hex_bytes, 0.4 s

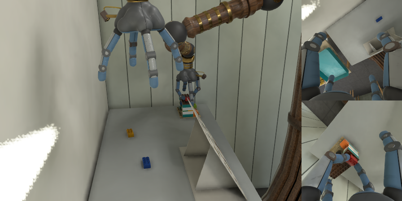R 193 634 1645, 0 100 0, -100 0 -8, 25, tips 0 -21 178, 116 0 177, 0 23 178, -127 0 173. L -34 218 784, 0 100 0, -29 0 96, 195, tips 0 110 179, 110 0 179, 0 -110 179, -110 0 179. Camera 769, -2 37 93, 100 5 0

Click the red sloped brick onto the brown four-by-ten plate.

7F980781D7F27FE815F27800800800800800800800800800800800800800800800800800800000800800800800800800800800800800800800
